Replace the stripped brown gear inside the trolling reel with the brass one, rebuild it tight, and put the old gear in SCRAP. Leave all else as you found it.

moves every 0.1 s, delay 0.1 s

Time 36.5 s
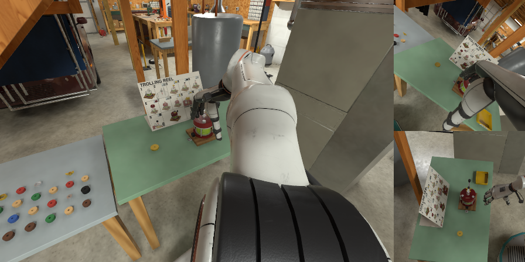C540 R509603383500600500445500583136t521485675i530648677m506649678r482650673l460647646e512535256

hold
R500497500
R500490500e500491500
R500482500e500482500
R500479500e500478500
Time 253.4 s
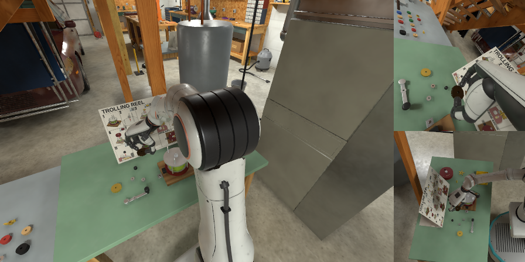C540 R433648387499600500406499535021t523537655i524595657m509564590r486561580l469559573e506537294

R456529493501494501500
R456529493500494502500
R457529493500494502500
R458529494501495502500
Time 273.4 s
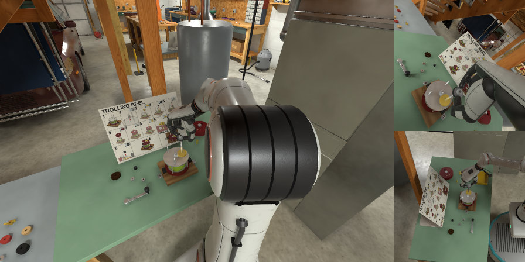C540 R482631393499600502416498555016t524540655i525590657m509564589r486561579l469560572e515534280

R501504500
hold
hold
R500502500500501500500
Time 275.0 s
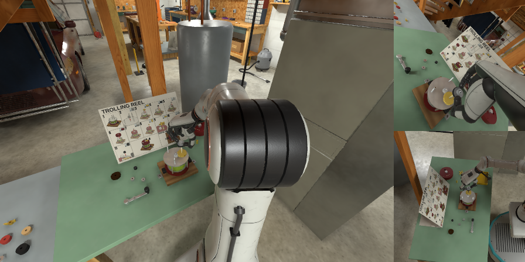C540 R481640393498600501417498555016t524540655i525590657m509564589r486561579l469560572e515535283

R501515499
R500522500
R500524500
R500519499
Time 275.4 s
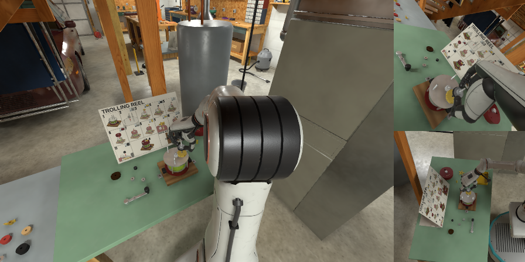C540 R482647394498600501417498555016t524540655i525590657m509564589r486561579l469560572e515535286

R501511499
R501508499
R500506499
R500503499
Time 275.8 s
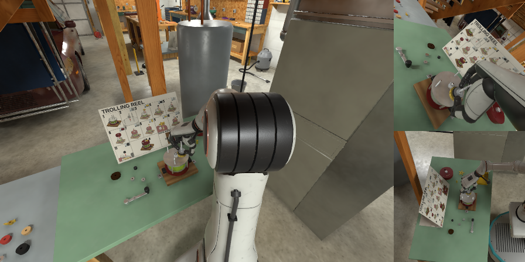C540 R482653393498600501417498555016t524540655i525590657m509564589r486561579l469560572e515536289

hold
hold
Rt501506498i501495498
R500500500t500499500i500499500
Ri500501500
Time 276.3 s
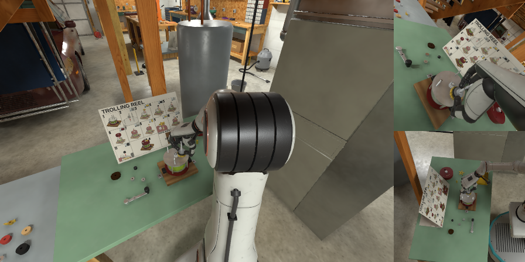C540 R482654393498600501417498555016t524540655i525590657m509564589r486561579l469560572e515536290

Rt500498500i500502500
Rt500497500i500503500
Rt499493500i499508500m500498506r500499502l500499502
Rt499495500i499508500m500497510r500497509l501497508
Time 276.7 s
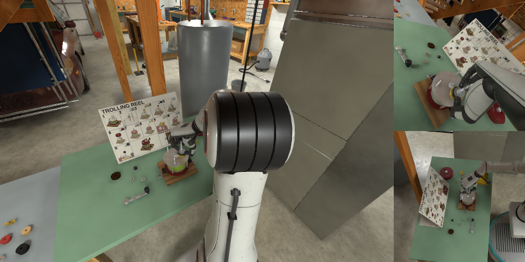C540 R482654393498600501417498555020t524537655i525592657m509564590r486561579l469560572e515536290

Rm500498511r500498506l501498505
Rm499500508r500496506l501498508
Rm499501505r500497505l501499506
R500498499m500500503
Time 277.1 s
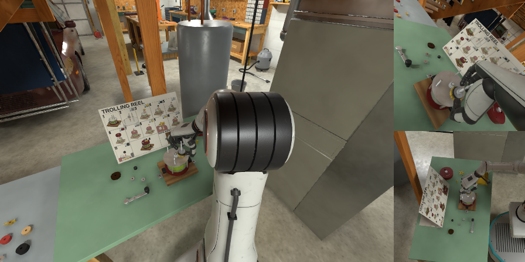C540 R482654393498600501417498555026t523533655i524600657m509562603r486556588l469556581e515536290

R500493499m500500502r500500503
R500486499r500501502l500500501
R500478500r500501502
R501474500r500501502
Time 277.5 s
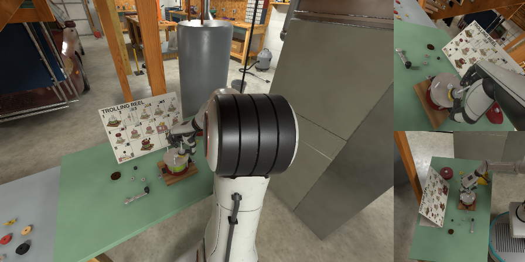C540 R481649393498600502417497555026t523533655i524600657m509562605r486556592l470556584e515535288

R501477499
R500483499
R500491500
R500497500
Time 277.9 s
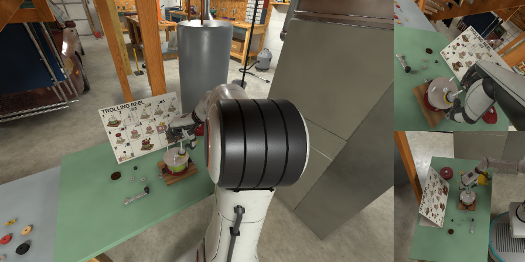C540 R482641393498600502417497555026t523533655i524600657m509562605r486557594l469556584e515535284

hold
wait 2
Rt500497505i500506507m500500506
Rt500485517i501521518m499502529
Rt502466521i504537519m498531558
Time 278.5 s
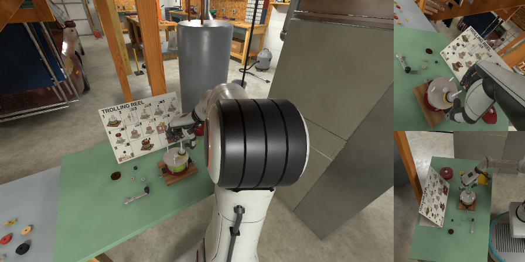C540 R482640393498600502417498555028t523532656i523602659m509562607r486557594l469556584e515535283

Rt501460513i506534511m500577561
Rt499471503i508523501m502572537
Rt497487499i506509499m502546511
Rt497494499i504505499m501521500
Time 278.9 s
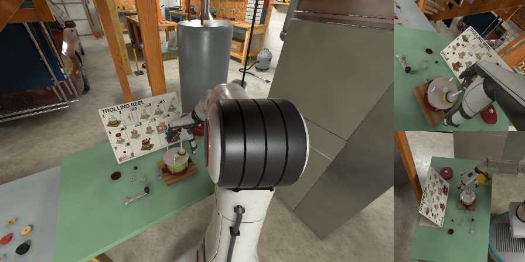C540 R482641393498600502417498555125t524490676i530644678m508629678r486557594l469556584e515535284

hold
hold
hold
R500494499
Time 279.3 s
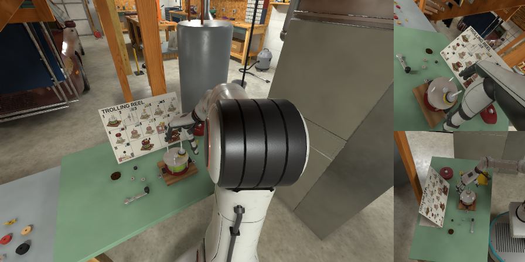C540 R482640393498600502417498555136t521484675i534649677m509649678r486557594l469556584e515535284

R500488499
R500484500
R500483500
R500483499
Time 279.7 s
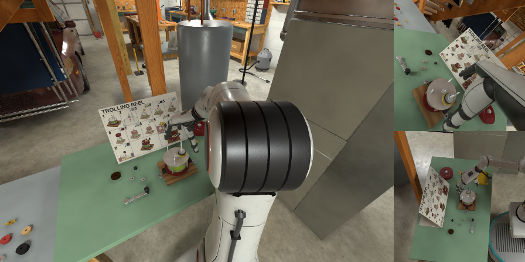C540 R482636394498600502417497555136t521484675i534649677m509649678r486557594l469556584e515534282

R500483500
R501483500
R501483500
R502484504499501500500
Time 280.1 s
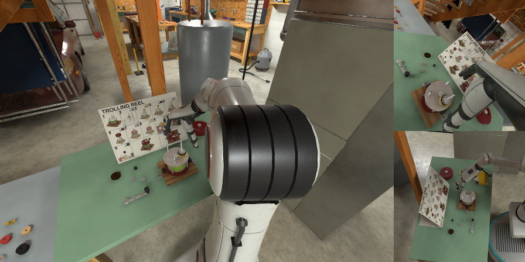C540 R482629394498600502417497555136t521484675i534649677m509649678r486557594l469556584e515534279

R503486510499502500500t500508502i500497501m500497500
R505491518500504500500t500514502i500492501m500491500
R507497522500505500500t500516501i500489501m500488500
R508500524500505500500t500511500i500489500m500488500
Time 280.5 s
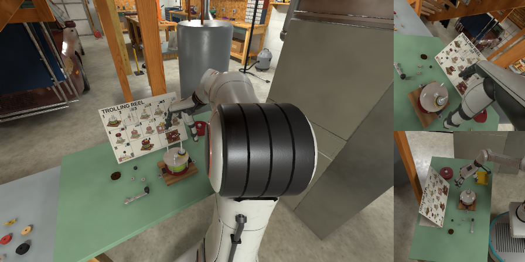C540 R483623398498600501419498558131t521492677i534644678m509645678r486557594l469556584e515534281

R508501525500504500500t500509500i500489500m500488500
R508504524500504499500t500511500i500489500m500488500
R507508522501505499500t500512500i500489500m500488500
R506510521501505500500t500510500i500489500m500488500
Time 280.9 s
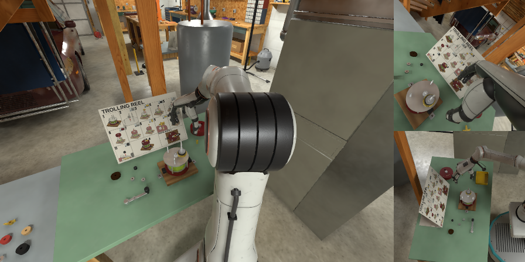C540 R486624409499600500423499564100t521507677i534629678m509629678r486557594l469556584e515536291

R507511521501505500500t500509500i500489500m500488500
R507512521501504500500t500508500i500489500m500488500
R506512521501504500500t500509500i500488500m500488500
R506512521501505499500t500509500i500488500m500488500
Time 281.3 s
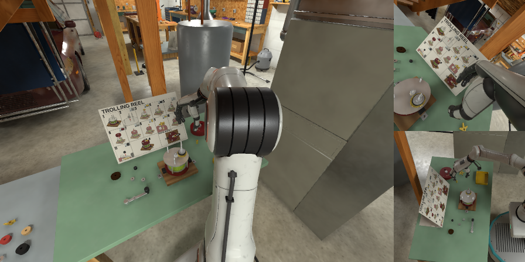C540 R489629419499600500427499569072t521520677i533614678m509613678r486557594l469556584e516538299

R507512521501505499500t500509500i500487500m500488500
R507512520501504500500t500510500i500488500m500490500
R507512521501504500500t500510500i500494500m500495500
R507512521501503500500t500501500
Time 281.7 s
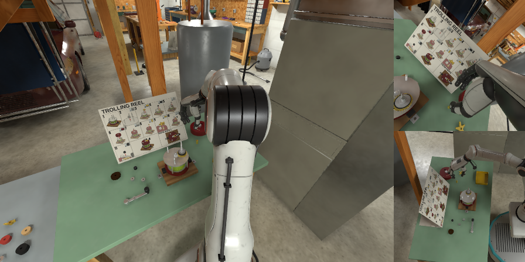C540 R492635428499600499432500574045t521531677i534598678m509597678r486557594l469556584e516542308

R507512521501503500500t500506498i500495499m500495499r500501498l501500498
R506512520501503500500t500501500i500499500m501500500r500501500l501500500
R506512521501502499500t500507499i500497499m500498499r500500499l500500499
R507512521501502499500t500500501i500501500m500501500r500500501l500500501
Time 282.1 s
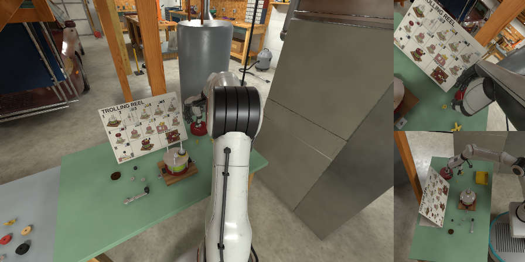C540 R495641438499600499436500577033t522538676i534593678m509593677r486557593l470556583e517546317

R507511521501502500500i500501500
R507511520m500501501
R507512520502501500500
R507512521
